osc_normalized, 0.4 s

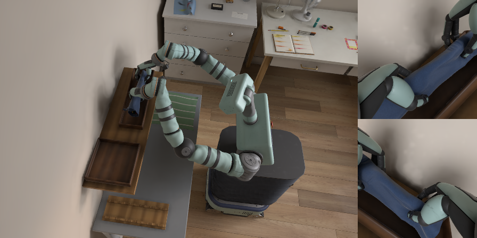R 678 -99 1128, 15 37 -92, 99 1 16, 7, tips 14 31 104, 18 57 104, 0 44 108. L 677 17 1126, 7 -17 -98, -99 9 -9, 8, tips 13 -25 104, 17 -50 103, 1 -41 107. Base. Camera 435 756 2111, 3 -55 -83, -99 -11 4

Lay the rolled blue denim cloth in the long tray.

[0.032, -0.003, -0.133, 0.000, 0.000, 0.000, 1.00, 0.000, 0.000, 0.000, 0.000, 0.000, 0.000, 0.000, 0.000, 0.000, 0.032, 0.001, -0.134, 0.000, 0.000, 0.000, 1.00, 0.000, 0.000, 0.000, 0.000, 0.000, 0.000, 0.000, 0.000, 0.000, 0.000, 0.000, 0.000]
